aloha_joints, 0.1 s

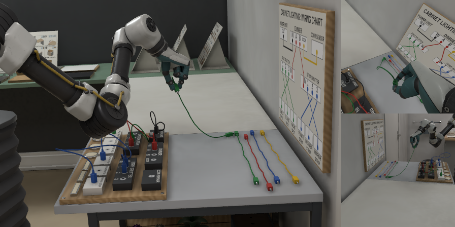R joints 27 33 103 7 -97 51, 514 -464 1057, 14 4 -99, 62 -78 6, 1, tips 15 35 124, 16 58 126, 7 44 64, -10 43 57, -21 42 52. Torso joints 397. Base. Camera -942 -868 1363, 93 27 -25, 27 -96 -6
[0.474, 0.580, 1.801, 0.126, -1.697, 0.882, 0.02, 0.015, 0.035, 0.124, 0.016, 0.058, 0.126, 0.007, 0.044, 0.064, -0.010, 0.043, 0.057, -0.021, 0.042, 0.052, 0.397, 0.000, 0.000, 0.000]

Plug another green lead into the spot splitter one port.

[0.490, 0.447, 1.824, 0.097, -1.608, 0.948, 0.00, 0.016, 0.042, 0.122, 0.017, 0.050, 0.123, 0.007, 0.044, 0.065, -0.010, 0.043, 0.058, -0.021, 0.041, 0.053, 0.397, 0.000, 0.000, 0.000]
